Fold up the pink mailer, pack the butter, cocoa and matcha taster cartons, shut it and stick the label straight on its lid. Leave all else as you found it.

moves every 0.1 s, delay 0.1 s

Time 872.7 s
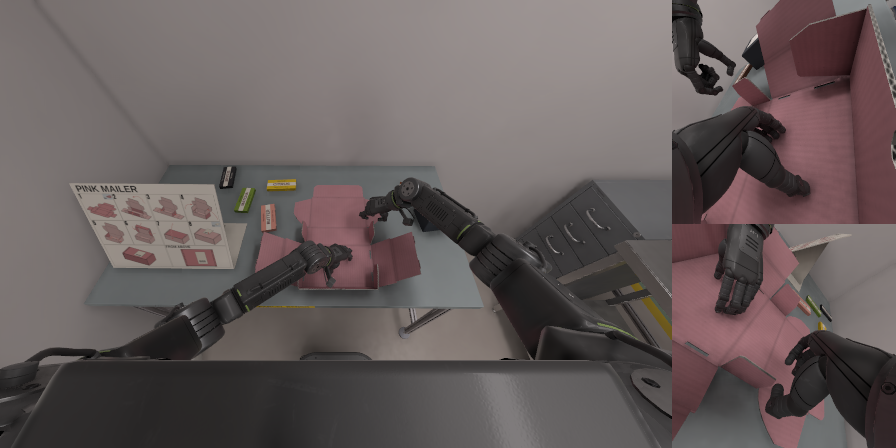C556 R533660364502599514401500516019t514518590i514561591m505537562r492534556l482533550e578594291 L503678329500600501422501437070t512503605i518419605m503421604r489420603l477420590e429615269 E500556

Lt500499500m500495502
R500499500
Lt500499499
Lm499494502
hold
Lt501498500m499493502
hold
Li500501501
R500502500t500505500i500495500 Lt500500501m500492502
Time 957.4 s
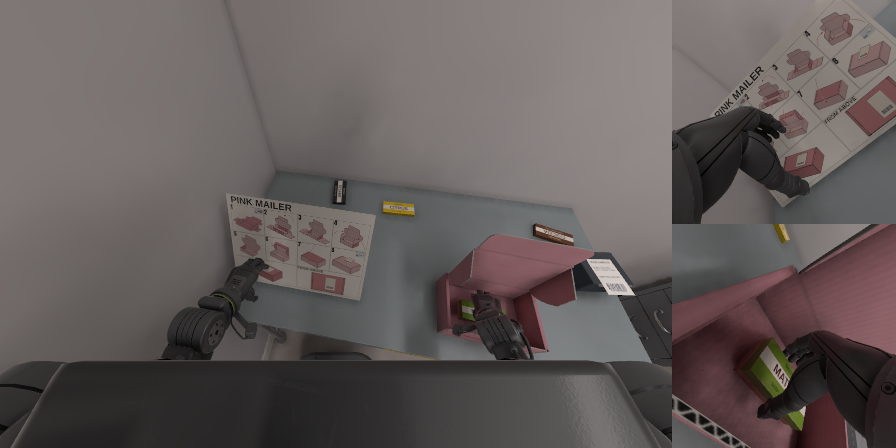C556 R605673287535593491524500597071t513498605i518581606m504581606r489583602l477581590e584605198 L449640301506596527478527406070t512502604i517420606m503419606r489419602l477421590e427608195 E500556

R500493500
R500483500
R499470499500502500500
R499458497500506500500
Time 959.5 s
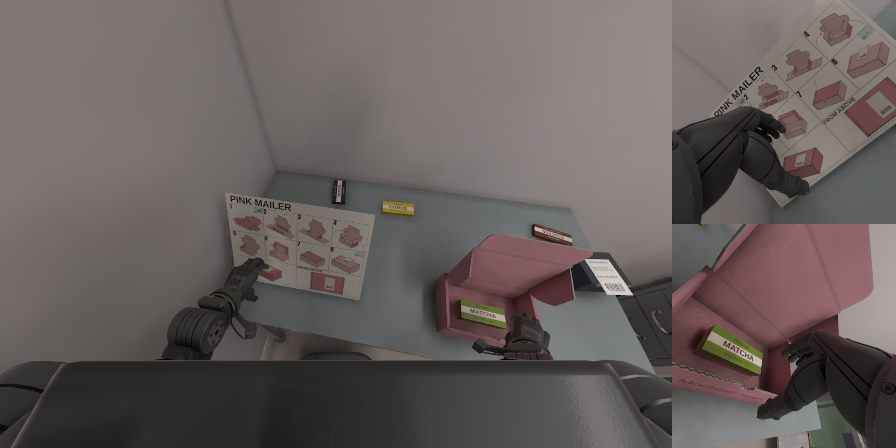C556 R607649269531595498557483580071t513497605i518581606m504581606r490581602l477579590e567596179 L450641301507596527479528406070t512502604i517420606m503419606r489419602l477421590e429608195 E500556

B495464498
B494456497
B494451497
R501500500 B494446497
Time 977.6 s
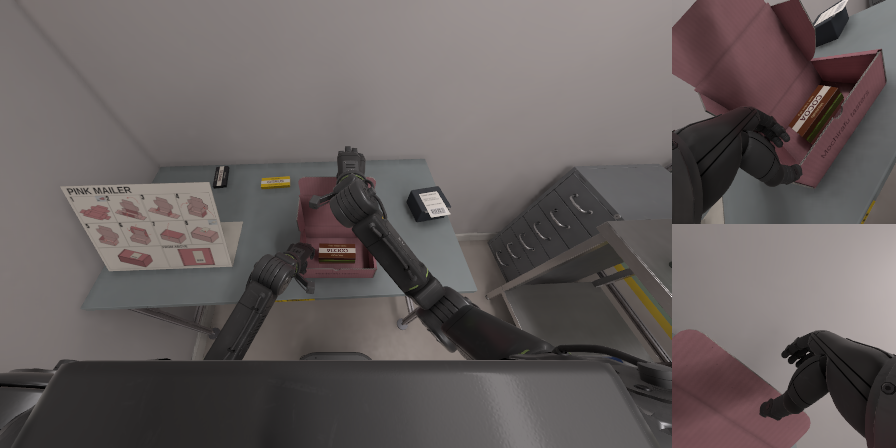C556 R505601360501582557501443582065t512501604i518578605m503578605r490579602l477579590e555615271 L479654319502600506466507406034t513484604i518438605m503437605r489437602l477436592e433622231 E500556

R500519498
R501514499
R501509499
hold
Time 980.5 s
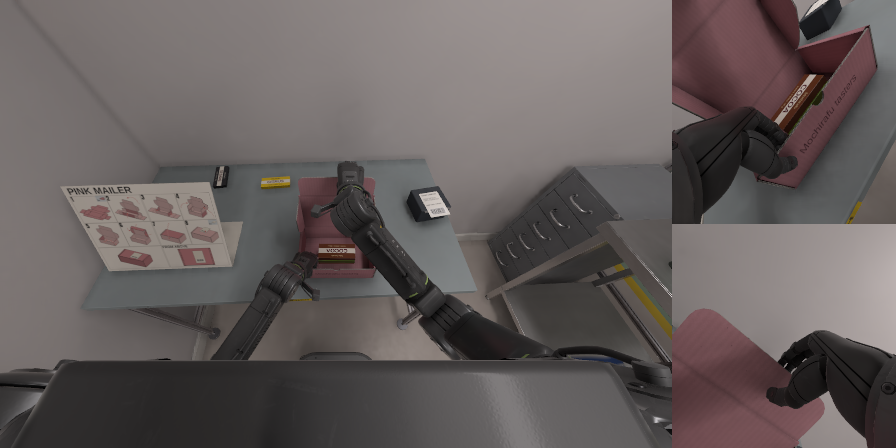C556 R505607360501582557501443582026t513518604i518557605m504556606r490558602l477553592e555616268 L480665318502600507466507406006t512472604i518454605m503454605r489457603l477455592e432622230 E500556

Rt500505500i500495500m500494500r500495500l500495500 Lt500499500i500501500m500501500r500501500l500501499
Rt500505500i500495500m500494500r500495500l500495500 Lt501493498i500505498m500500499r500503500l500504500
Rt500505500i500494500m500494500r500495500l500498500 Lt502485494i499509496m500502498l499503500
Rt500500499i500494500m500494500r500495500l501500500 Lt502483493i499510495m500503498
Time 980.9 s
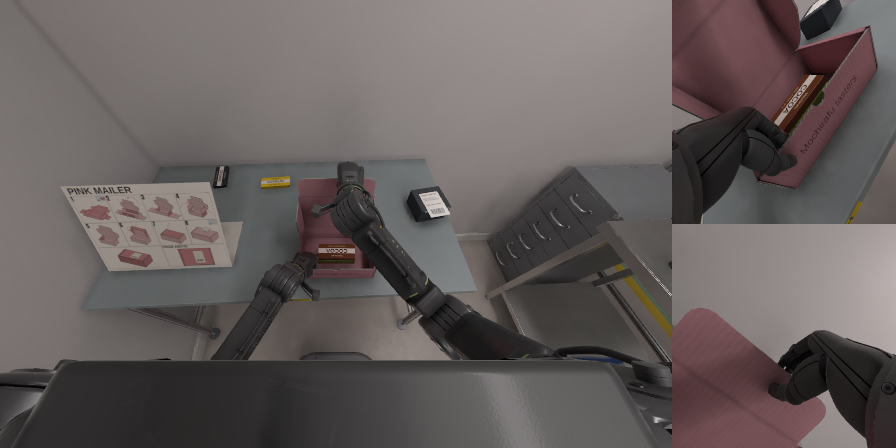C556 R505607359501582557501443582013t513523605i518551606m504548606r490551602l476547592e555616268 L480665318502600507466507406001t513470604i518455606m503457604r489459603l477457592e432622230 E500556

Rt500499500i500494500m500494500r500495500 Lt502483493i499511495
Ri500494500r500495500 Lt502483493i499512495m500502499
Rt501510498i500497498m500499498r500493500l500498499
Rt501519494i499494496m500498497 Lt501482493i499513495m500503499r500501500l498502500
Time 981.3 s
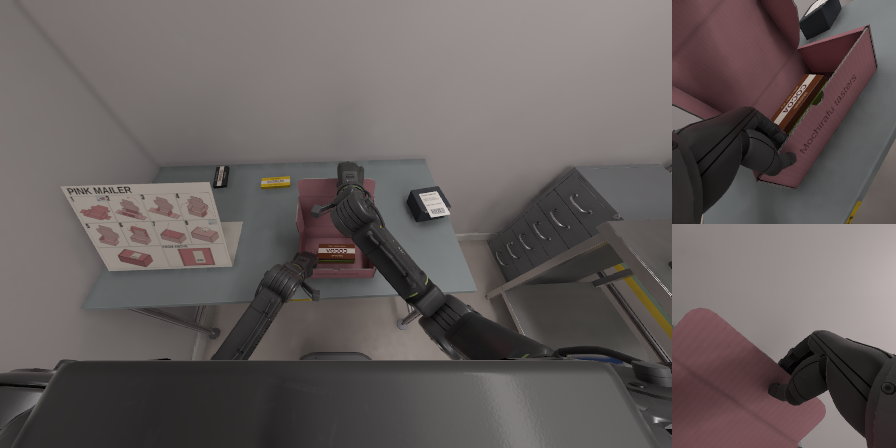C556 R505607360501582557501443582008t513523605i518544606m504542606r490545602l477548592e556616268 L480665318502600507466507406000t513468604i518455606m503459604r489461602l478458592e432622230 E500556

R500499498t502524492i499492495m500497497 Li499513494
R501499493t502521492i499494497r500496498l501497499e504501498
R501500487501500500500t502519493m500496498r501495497e506503494
R501502483503500500500
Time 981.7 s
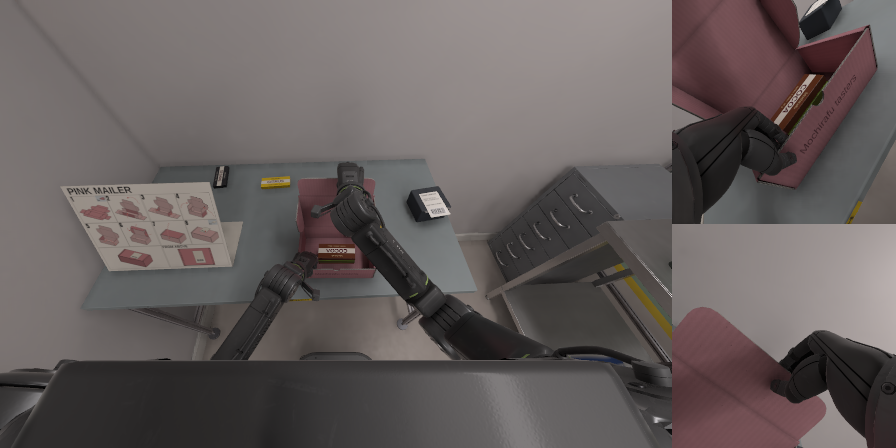C556 R505607358501582557501443582001t513528604i517542603m503542604r489542603l477548592e557617267 L480665318502600507466507406000t513468604i517456605m503459604r489462602l478459592e432622230 E500556

R500504483504500500500
R500508487508501500500r501496498 Lt502481492l496501500
R500512492513501500500e513504485 Lt501484494i499512495
R501517496517501501500e518502487 Lt501487495i499511496m501502499
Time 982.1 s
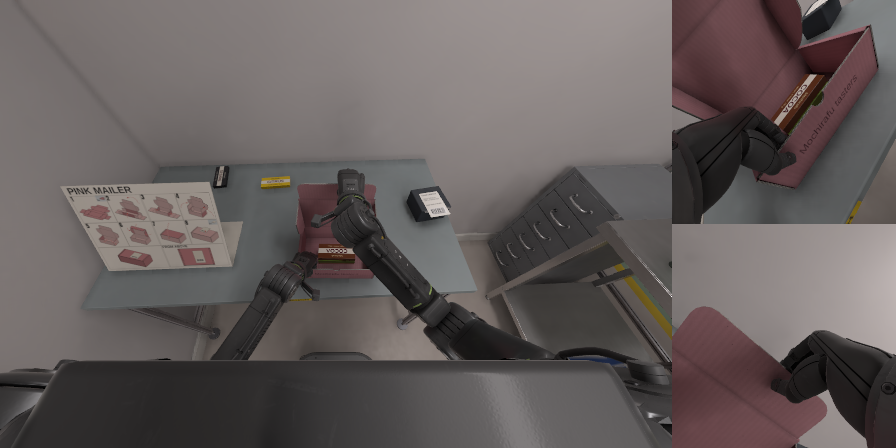C556 R505608354501580561500439580000t513529604i516542603m503541604r490542602l477547592e558618264 L480665318502600507466507406000t513468604i517456605m503459604r489462602l478459592e432622230 E500556

R501522498519500501500t502516494m501495497e518502487 Lt501485494i500512495m501503499
R501527500520500501500m501494497 Lt502483493i501514494m501504498
R501531501520500500500t502514495i500492497m501495498r500496498l500498499 Lt502482493l495501499
R500532502519500500500 Lt501482492l494500500
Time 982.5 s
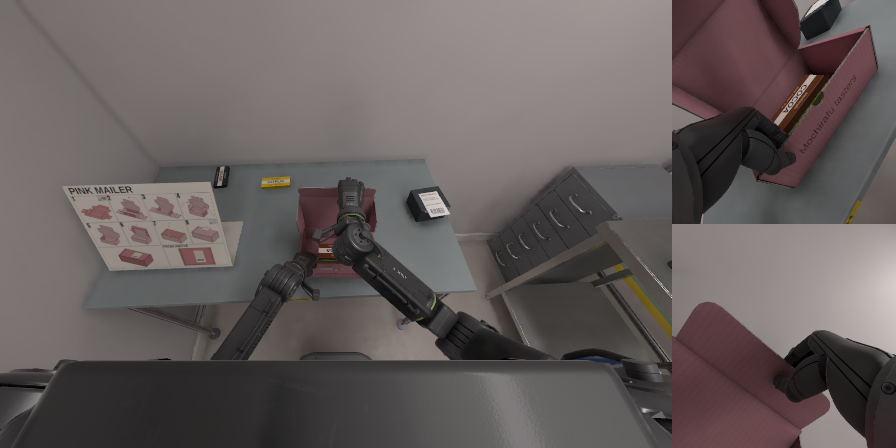C556 R506612354501563578501422563000t513534602i516544604m503544605r490544603l477548592e564619259 L480665319502600507466507406000t514468604i522456606m504460604r489462602l480460592e432622231 E500556

R500530501518500500500 Li493512494m500501499l490498501
R500527500517500500500
R500524499515499500500t502515494
R500517500511499500500
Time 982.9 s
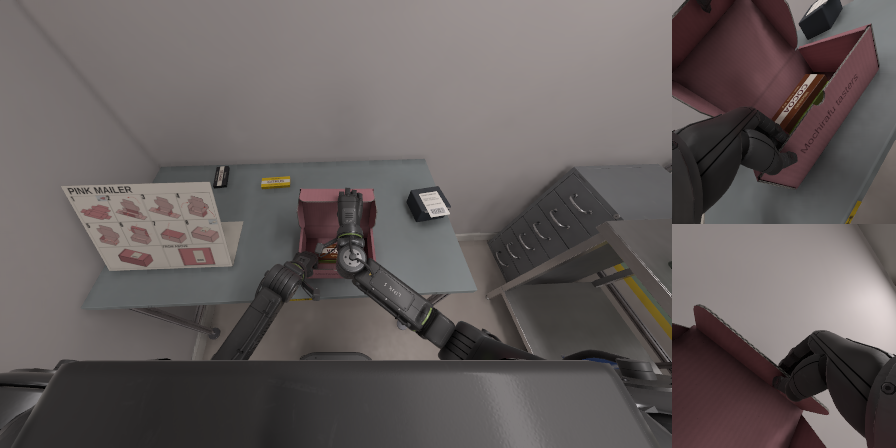C556 R506620355502547588501412547000t513532603i516544604m503544605r489544603l477547591e563620257 L480665319502600507467507406000t514468604i518455606m504459604r489462603l479459592e432622230 E500556

R500510501505499501500 Li499514494m500504498l493501500
R500498501495500501500
R501487501486501501500t502517493r501497499
R501478500480501500500
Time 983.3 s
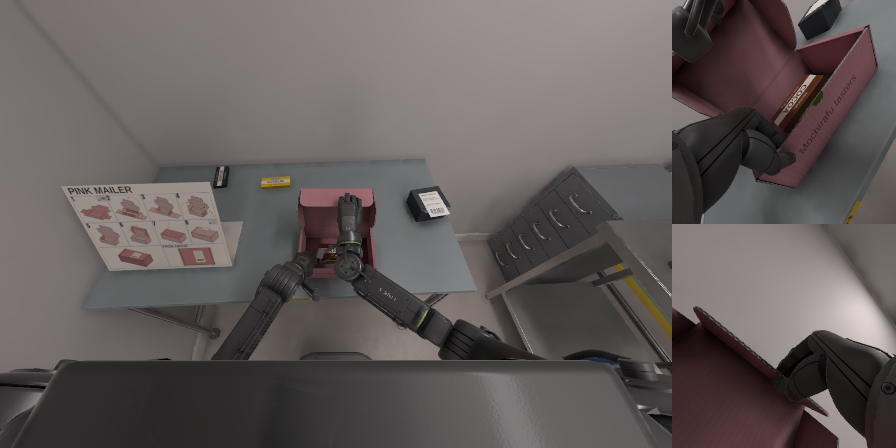C556 R505622355501539592500408539000t513532603i516544605m503545605r489543603l477547591e563620257 L480665319502600507466507406000t513467604i514456605m503459604r489462602l478458592e432622231 E500556

R500475500479500500500
R500477499482499500500
R500481499485499500500
R500487499 Lt502483493l492501500
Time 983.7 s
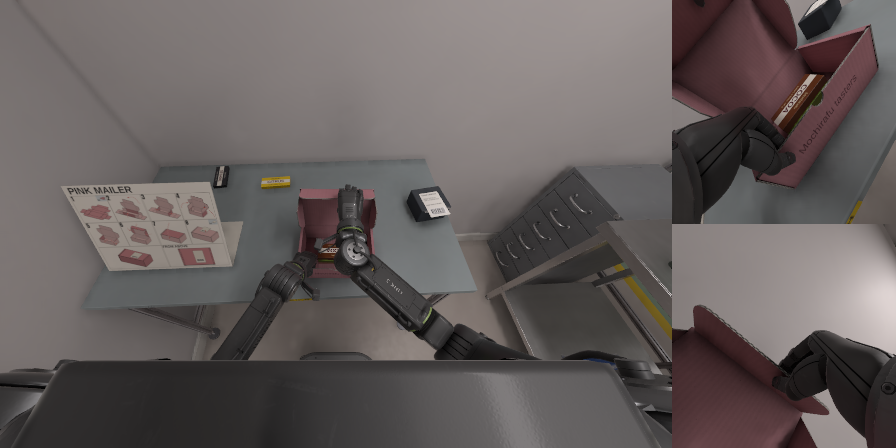C556 R506615354501560580501420560000t513533603i516543604m503544605r489544603l477547591e561620256 L480665319502600507466507406000t512467604i514456605m503459604r489462602l478458592e432622230 E500556

R500493499495500500500 Lt501486494i503512495
Lt501489496i503511496m500503499
Li501510496l491501500
Lt500487495i499510496
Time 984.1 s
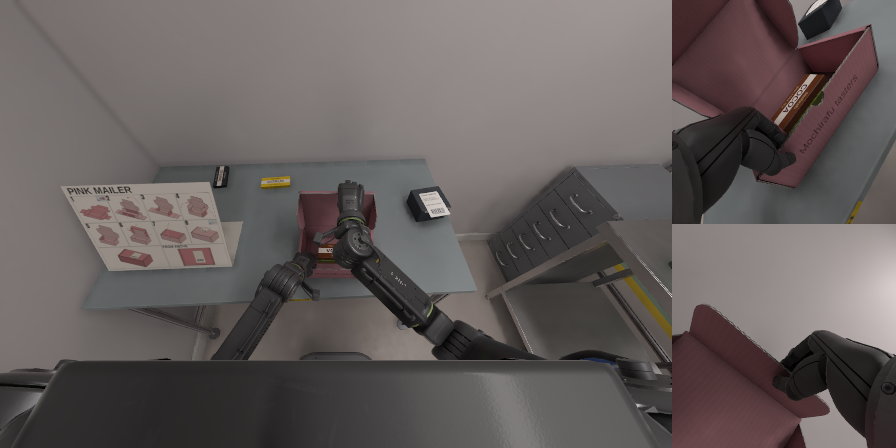C556 R506613354501566576500424566000t513533603i516544605m503544605r489544603l477547591e561620257 L480665318502600507466507406000t513468604i518455606m503459604r489462602l479458592e432622230 E500556

Lt500485494i499511495m501503498l489500500
R500499499t501508497i500496499m500497499r500498499 Lt500492498i500506498m501502499l497500500
Rt500499500i500499500m500499500r500499500 L500499499t500501500i500501500m499500500l500501500
Ri500501500m500501500r500501500l500501500 Lt500501500i500499500m500499500r500499500l500499500
Rt500499500i500502500m500502500r500502500l500502500 Lt500502500i500498500m500498500r500498500l500498500
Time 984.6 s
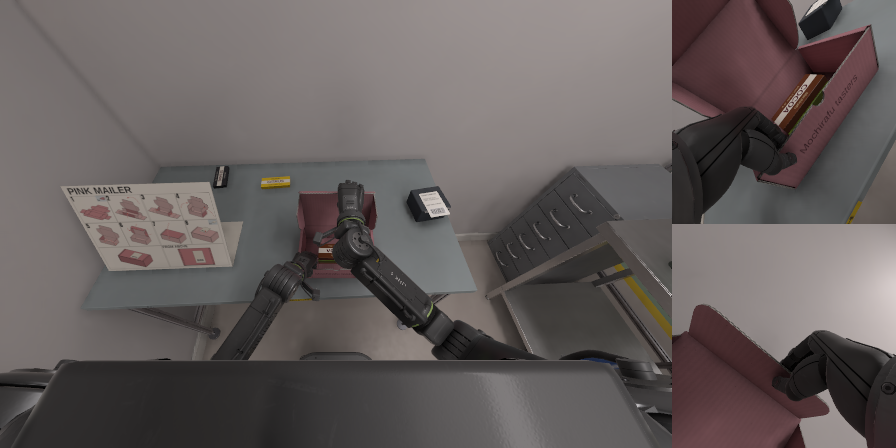C556 R506613354501566576500424566001t513531603i516544605m503544606r489544603l477547591e561620257 L480665318502600507466507406001t513470604i518454606m503458604r489461602l479458593e432622230 E500556

Rt500499500i500503500m500503500r500503500l500503500 Lt500502500m500497500r500497500l500496500
Rt500498500i500503500m500503500r500503500l500504500 Lt500503500i500497500m500497500r500496500l499496500
R500499499t500491501i500510500m500511500r501511499l499509500 Lt500508500i500491499m499489500r500485501l499488500
Rt500485501i500515500m500514499r501516500l498513501 Lt500513500i500486500m500484501r499480500l499484500
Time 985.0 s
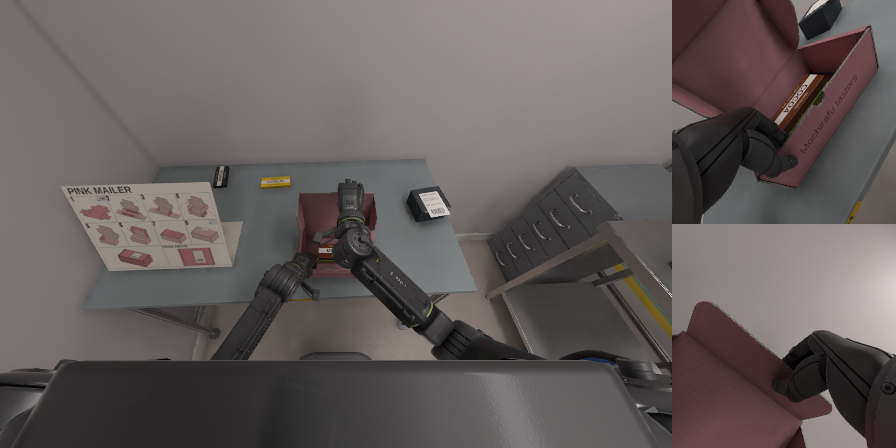C556 R506613354501566576501424566009t513528603i516549605m503550606r489549603l477553591e560620257 L480665318502600507466507406009t513473604i518450606m503453604r489455603l478452592e432622230 E500556

Rt500482501i501517501m500516500r500517499l500514501 Li500488500m500485501r500483500l499487500
Rt500488500i501512500m500512500l500511500 Lt500505500i500493500l500494499
Rt500495500i501506500r500506499l501506500 Ll499495499
hold
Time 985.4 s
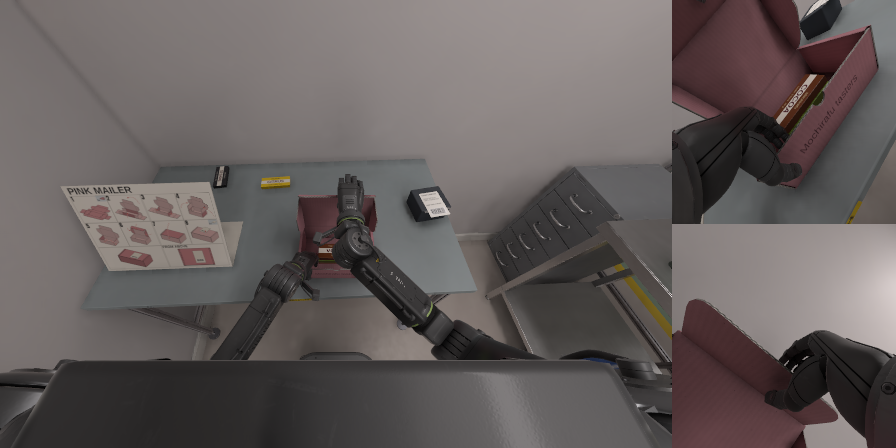C556 R505613354501566576501424566042t513512604i517566605m503566605r489566602l476568592e560620257 L480665318502600507466507406032t513483604i518438606m503439605r489438603l477439592e432622230 E500556

hold
hold
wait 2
R500495495498500500500 L500494499
R500488488495501500500e503498504 L500486499
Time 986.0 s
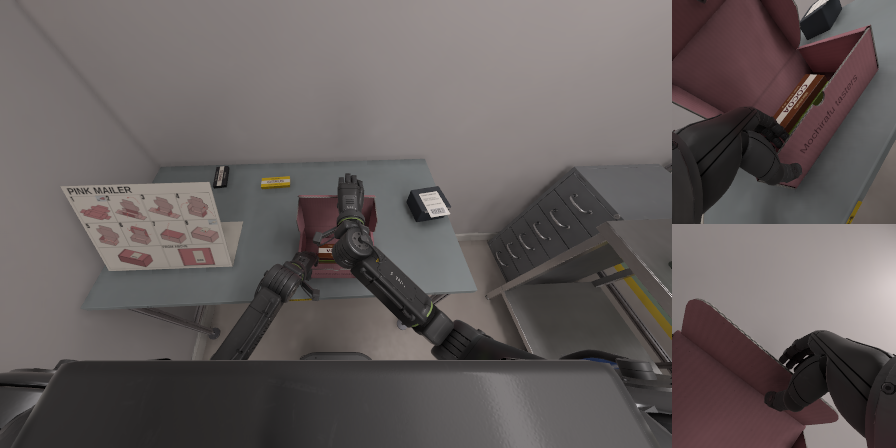C556 R505613354501566575501425566042t513512604i518566605m503567605r490567602l477568592e560620257 L480665318502600507466507406032t513483604i518438606m503438605r489438603l477436592e432622230 E500556

R499481481493501500500e507496508 L496476499500501500500
R499476477494500500500e508496509 L491466499501503500500
R500475476497500500500e506498504 L481464500502506499500
R500475476502500500500e504501498 L471469501503508499500
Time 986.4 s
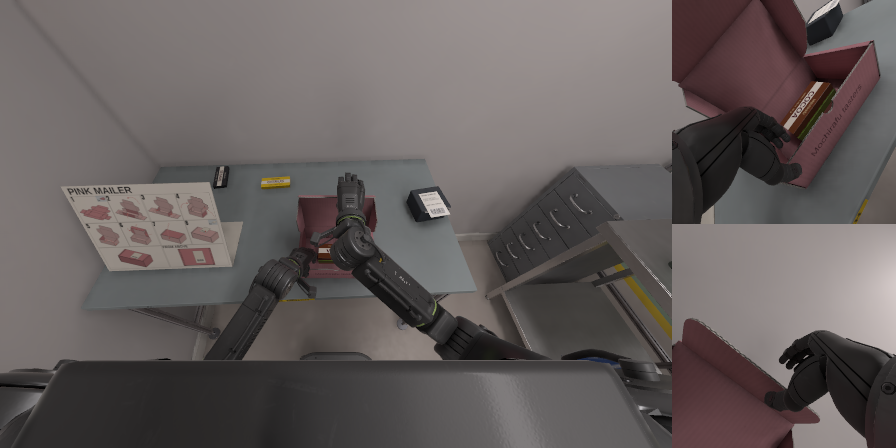C556 R505606347501570571501429570042t513512604i518566605m503567605r490567602l477568592e562619259 L477655318503600507464508407032t513483604i518438606m503438605r489438603l477436592e428621231 E500556

R500474487 L462475502504511498500
R499471506498500500500 L457480503504512498500
R500475525492500500500 L457482503504512498500
R500487537487500500500 L460484503504511498500
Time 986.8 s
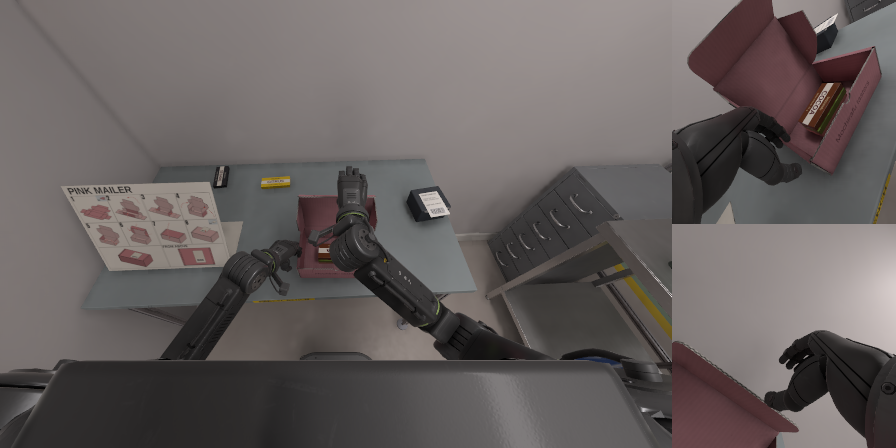C556 R505597348501572570501430572042t513512604i518566605m503567605r490567602l477568592e561618263 L465647320506599511452513413032t513483604i518438606m503438605r489438603l477436592e411615233 E500556

R501500539486500500500 L466486503503510498500
R502511535488500500500 L473488501502508498500
R502515528490500501500e495490519 L481491500502505499500
R502516522492500501500 L490495499501503499500
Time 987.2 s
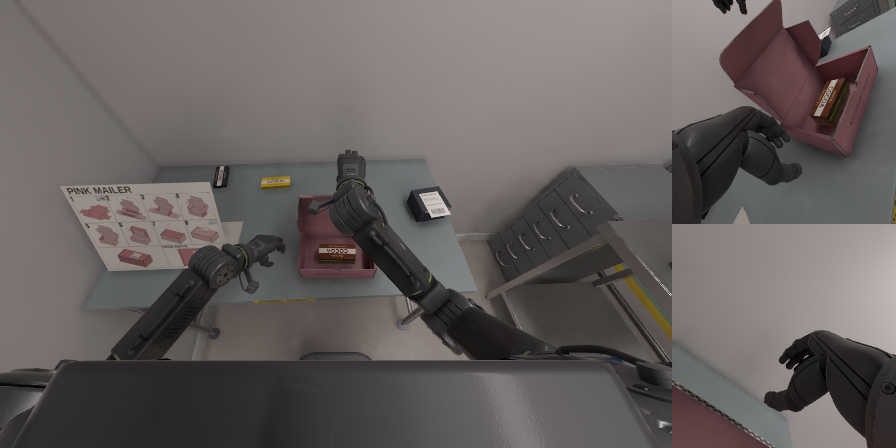C556 R505599358501580560501440580042t513512604i518566605m503567605r490567602l477568592e557615270 L456644321509599514445516418032t513483604i518438606m503438605r489438603l477436592e401608233 E500556

R502512515494500500500
R502507508497500500500
R501503503
hold
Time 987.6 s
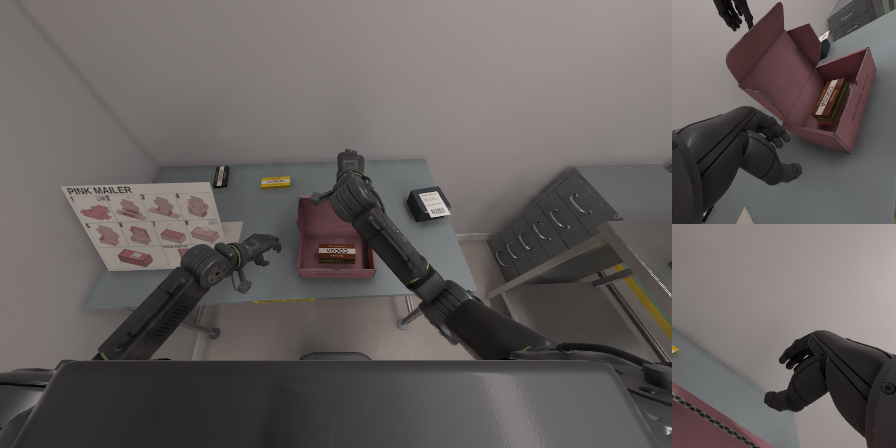C556 R506603363501584554501446584042t513512604i518566605m503567605r490567602l477568592e556613275 L454643321510599514443517420032t513483604i518438606m503438605r489438603l477436592e397606233 E500556

L501499499
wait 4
R502500499
hold
hold
hold
R502505500 L499499505500502500500
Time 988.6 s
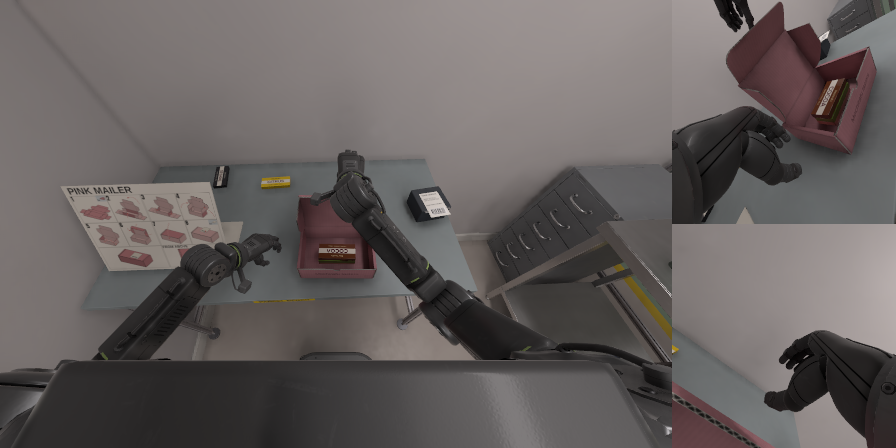C556 R506603363501584554501446584042t513512604i518566605m503567605r490567602l477568592e556613275 L454643321510599514443517420032t513483604i518438606m503438605r489438603l477436592e397606233 E500556

R502511501499500500500 L496498512500504500500
R502520502 L492497520500507500500
R501525502498500500500 L488496527500510500500
R501524499 L486495531500511500500
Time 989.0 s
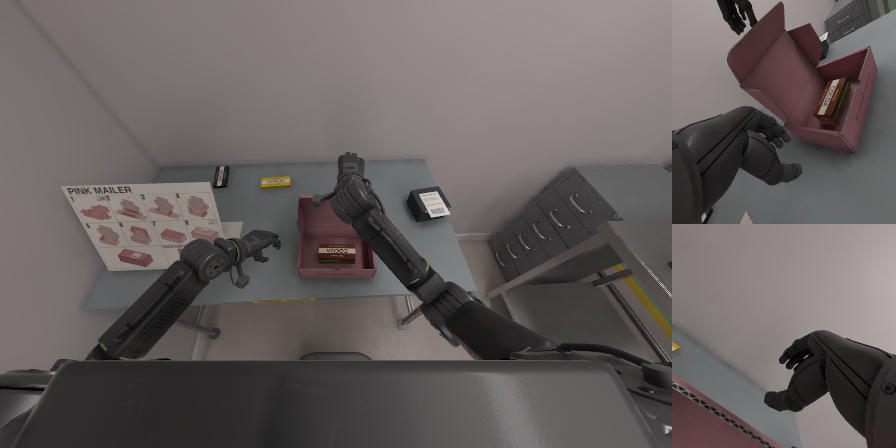C556 R506607364501584554501446584042t513512604i518566605m503567605r490567602l477568592e557614273 L452643325511599513439517423032t513483604i518438606m503438605r489438603l477436592e394603240 E500556

R501518495 L485495533500512500500
R501510490 L485494533501511500500
R501505485 L485494532501511500500
R501504478499499500500 L488495533500512501500
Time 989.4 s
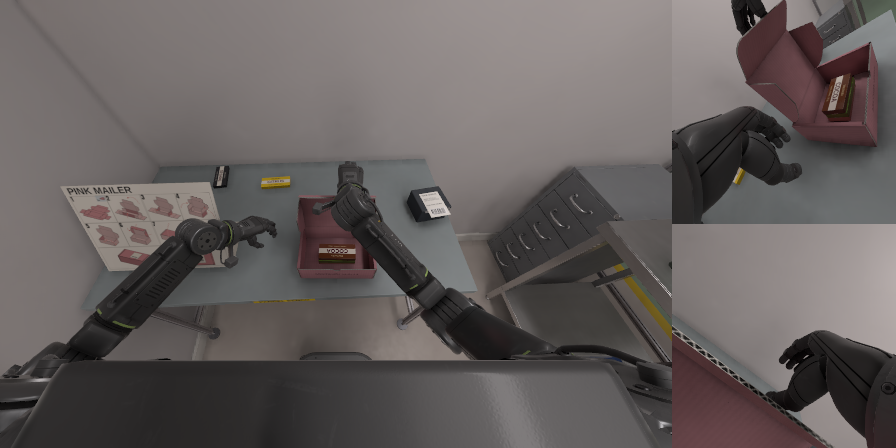C556 R506613362501585553501447585042t513512604i518566605m503567605r490567602l477568592e557615269 L447641336513599512429517432032t513483604i518438606m503438605r489438603l477436592e392599251 E500556

R501505473498500500500 L491496534500513501500
R501507471497500500500e507506484 L499499534499514501500
R501508471497500500500t500499500e506506485 L506502533499515502500
R502509473496500500500 L516506529498514503500
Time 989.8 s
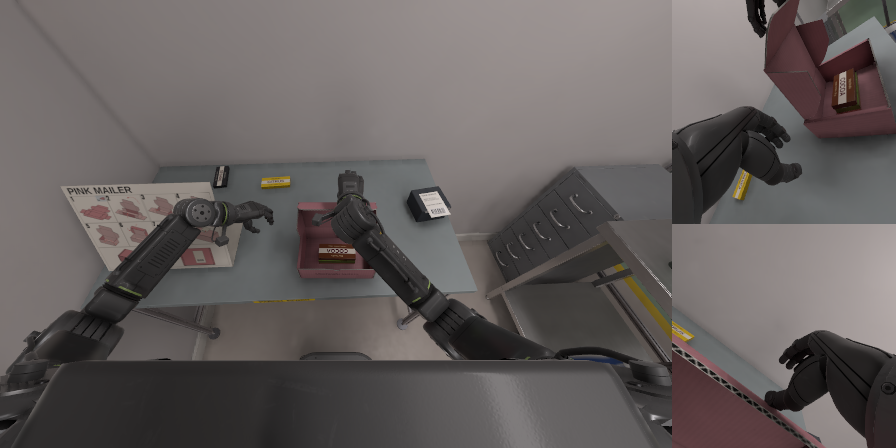C556 R506615355501586551501449586041t513514604i518566605m503567605r490567602l477568592e558617265 L444641347513599509421516441032t513483604i518438606m503438605r489438603l477436592e395599261 E500556

R501510476 L524508525498514504500
R501510478497500500500t500496501 L529510520498513505500
R501510479497500500500 L531511517498512505500
R501511480497500500500t500493501 L532511516498511505500
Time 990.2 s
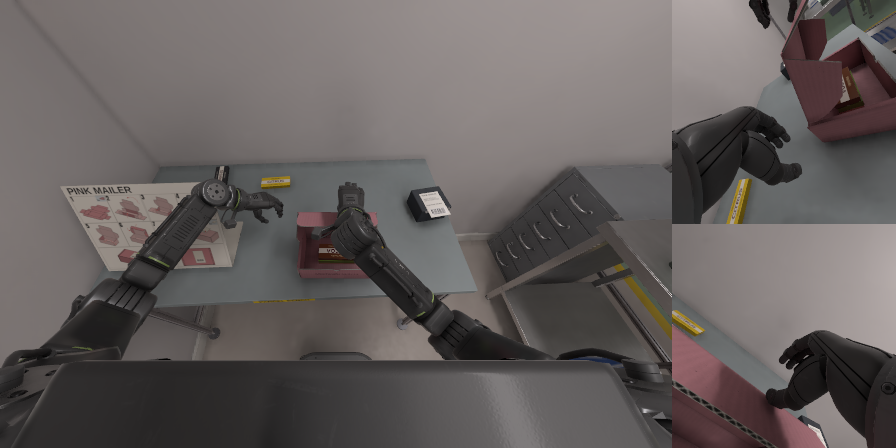C556 R506618346501588548501452588038t513516604i518566605m503567605r490567602l477568592e560619259 L452644356511599504411511457032t513483604i518438606m503438605r489438603l477436592e407599277 E500556

R501512480497500500500 L532511516498511504500
R501514477497500500500t499493500 L532512516498511505500
R501516474497500500500 L532512515499511505500
R501516472497500500500t499494500 L529510513499510505500
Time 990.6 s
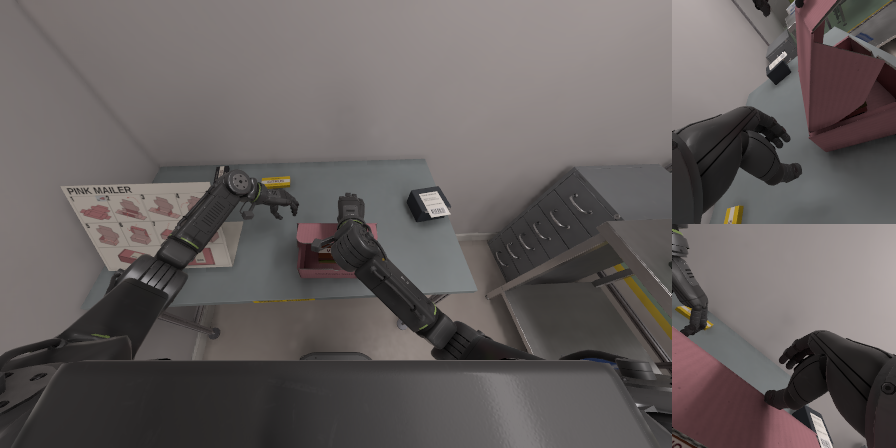C556 R506622339501589545501455589042t513513605i518566605m503567605r490567602l477568592e561621253 L462649362506600500405506468032t513483604i518438606m503438605r489438603l477436592e418597288 E500556

R501515472497500500500 L526508511499509504500
R501516473497500500500 L522506509499507503500
R501515476497500500500 L517505507500506503500
R500512483 L511503505
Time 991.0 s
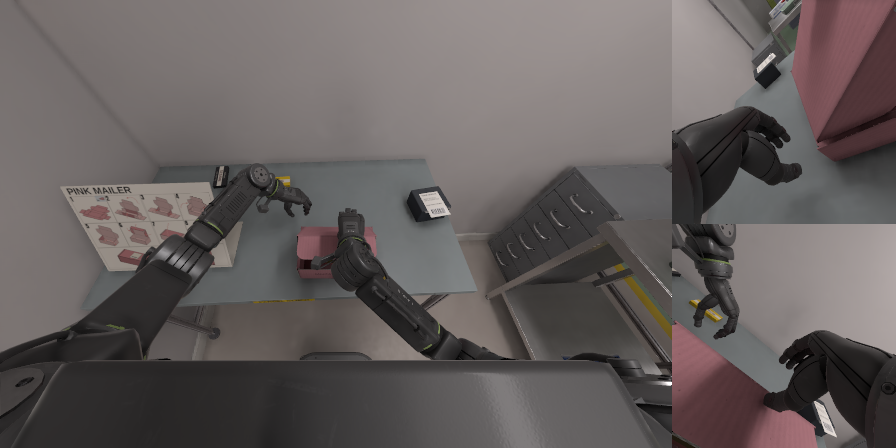C556 R505626331500591542501458591044t512510605i518566605m503567605r490567602l477568592e562622247 L469652365502600498403502477032t513483604i518438606m503438605r489438603l477436592e426595293 E500556

R500506491t500498499
L502500500
Rt500499500
Rt500499500
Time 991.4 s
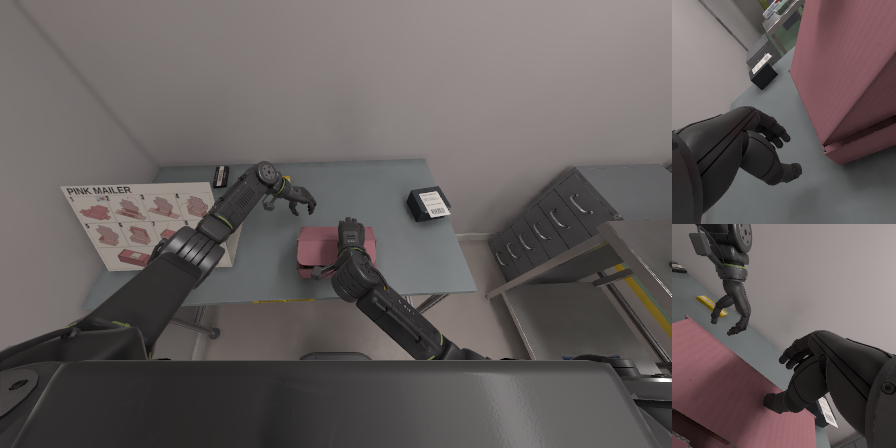C556 R505630327500592540501460591045t512510604i518566605m503567605r490567602l477568592e563622244 L472653367500600498402500481032t513483604i518438606m503438605r489438603l477436592e430593296 E500556

Rt500501500
hold
hold
R500500499t500501500 L500499498
hold
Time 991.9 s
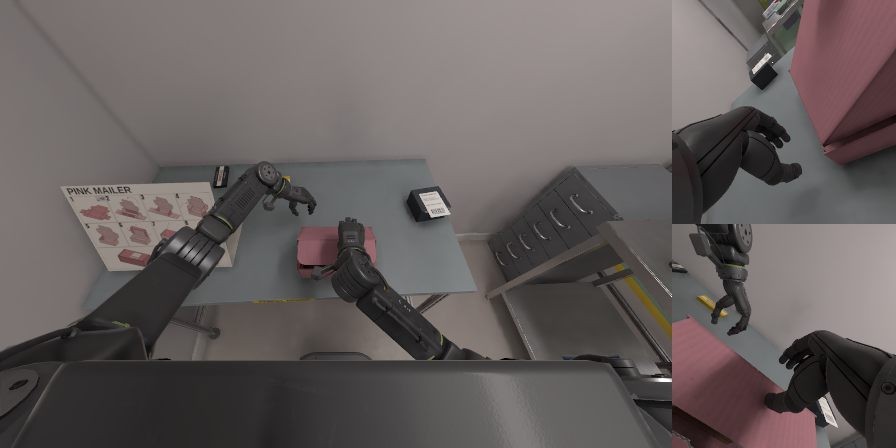C556 R505629327500592540501460592044t512511604i518566605m503567605r490567602l477568592e563622244 L472653367500600498402500481032t513483604i518438606m503438605r489438603l477436592e430594296 E500556

Rt500501501
Rt501501501
hold
R500500500
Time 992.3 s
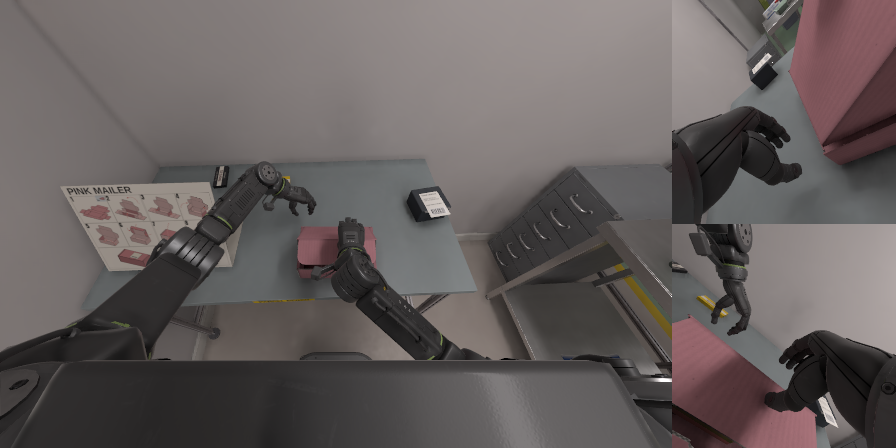C556 R505629327500592540501460592043t512512605i518566605m503567605r490567602l477568592e563622244 L472653367500600498402500480032t513483604i518438606m503438605r489438603l477436592e430594296 E500556

hold
L506501498500501500500
L517505497500502500500
R500500499 L532510494500504500500
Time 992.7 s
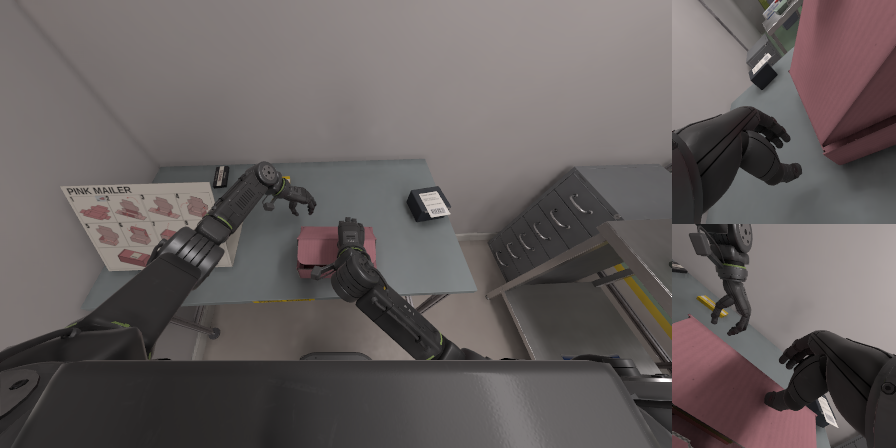C556 R505629327500592540501460592042t512512605i518566605m503567605r490567602l477568592e563622244 L472653367500600498402500481032t513483604i518438606m503438605r489438603l477436592e430594296 E500556

L546515492500505500500
L556519489500505500500
L560521485
R500503500497500500500t502500499 L550518484501502500500
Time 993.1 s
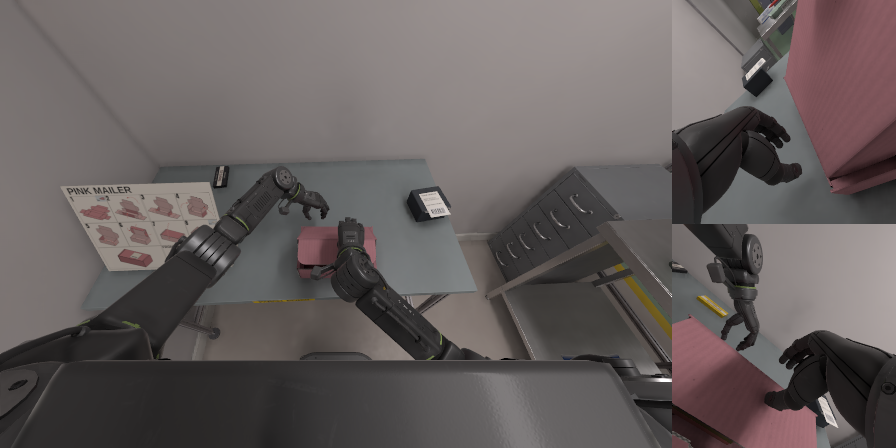C556 R505629327500592540501460592042t512512605i518566605m503567605r490567602l477568592e563622244 L485658364500600498401500486032t513483604i518438606m503438605r489438603l477436592e440594297 E500556

R499507502492500500500 L531511485
R499510504487500500500 L513505489500501500500
R499511506484500500500e483500512
R499510508483500500500e474501506
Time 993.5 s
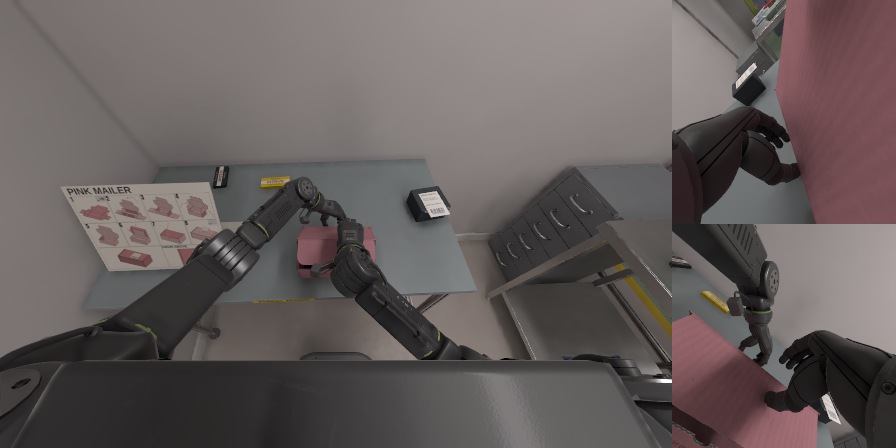C556 R505632328500595531501469595043t513512604i518566605m503567605r490567602l477568592e559622247 L498662360500600498401500488032t513483604i518438606m503438605r489438603l477436592e446596296 E500556

R499510509485500500500e464502499
R500509508489500500500t501502501e466501495 Lt501501500
R500508507e477500498
R500507508t501505501
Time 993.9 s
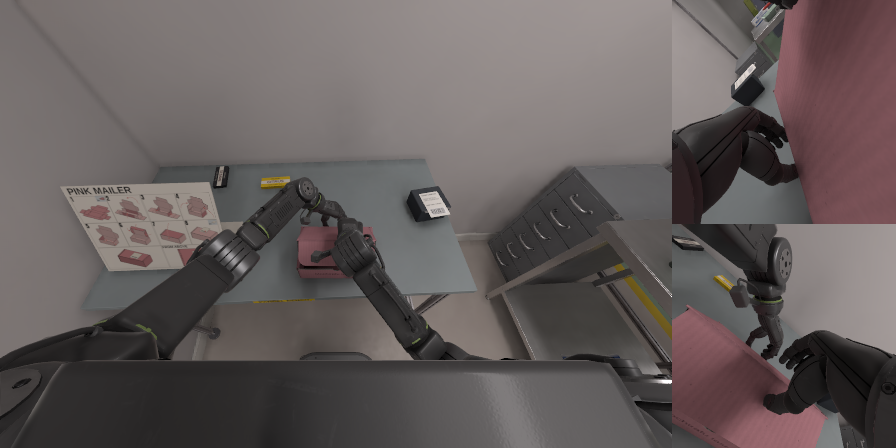C556 R505635330500599516501484599046t512508604i518566605m503567605r490567602l477568592e551623247 L498663359500600498401500488032t512483604i518438606m503438605r489438603l477436592e447596296 E500556

R500506509t501507500
R501508506t502509500 Lt502501501
R501513502t502511500
R501518497t502513500 Lt503501501
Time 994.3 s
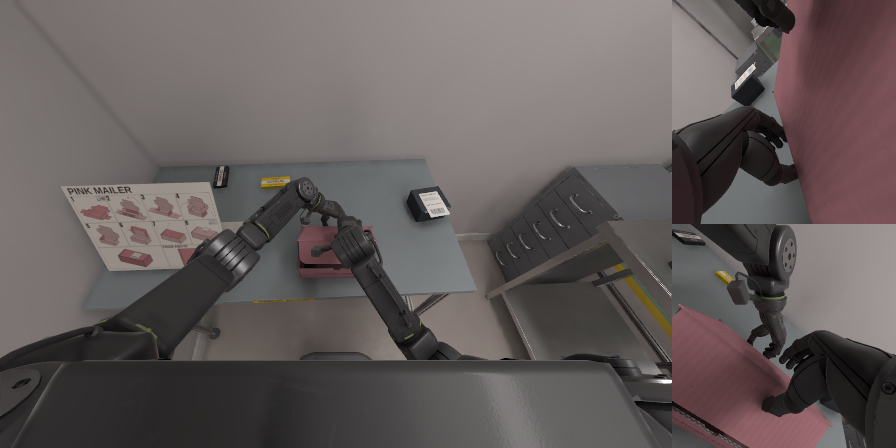C556 R505637333500599513501487599049t512505604i518566605m503567605r490567602l477568592e548623248 L498663360500600498401500488032t511483604i517438605m503438605r489438603l477436592e447596296 E500556

R500521494501500500500t502514500
R500522493t502515499 Lt504501500
R500521493t502516499
R501519492502500500500t502517499
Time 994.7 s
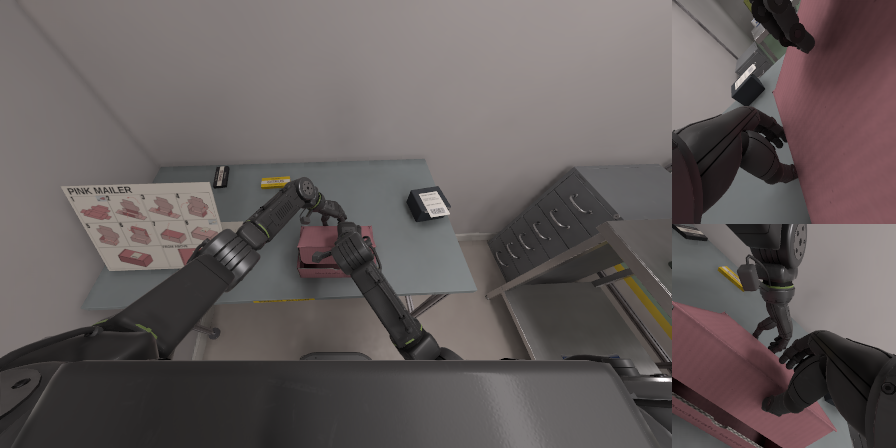C556 R505643331500599513501487599048t512506604i518566605m503567605r490567602l477568592e550623244 L498662360500600498401500488032t511483605i517438605m503438605r489438603l477436592e447596296 E500556

R501518491503500500500t502517499 Lt505500500
R500514492504500500500t503517499
Rt503517498
R500504498 Lt505500500
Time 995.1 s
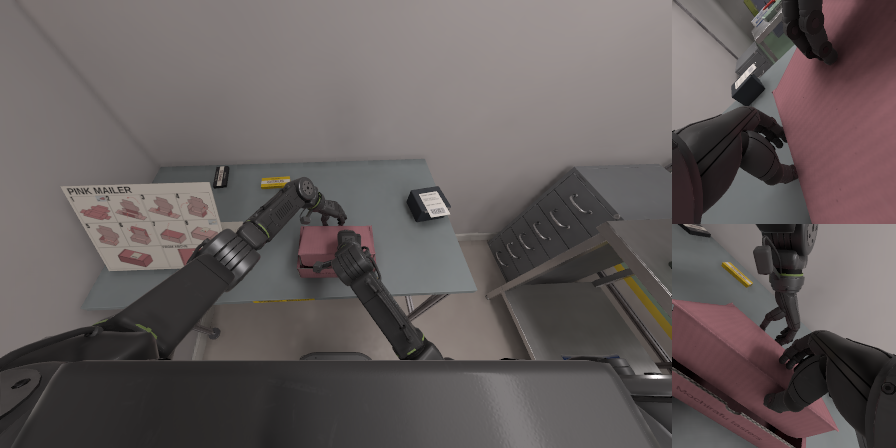C556 R505648328500599514501486599044t512511605i518566605m503567605r490567602l477568592e551624240 L498662360500600498401500488032t511483604i517439605m503438605r489438603l477436592e447596296 E500556

Rm500498500 Lt506500500i501500500
hold
hold
R501504496511500500500t502508499i500506500m500504500r500506500l500506500e512500490 Lt506500500
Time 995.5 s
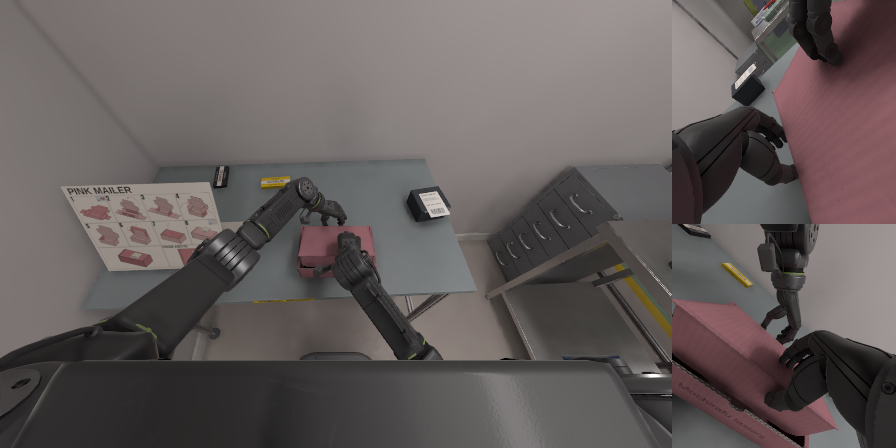C556 R505649327500599516501484599043t512512605i518567605m503568605r490567602l477568592e552624239 L498662360500600498401500488032t511483604i517439605m503438605r489438603l477436592e447596296 E500556

R501508490522500500500t502506500i500508500m501506500r500507500l500507499e526499483
R502511486530500500500t502505500e536498481 Lt506500500
R501512483530499500500t502504500i500502500m500503500e532497481 Lt506500500i501499499
R500512484517498501500t501503500
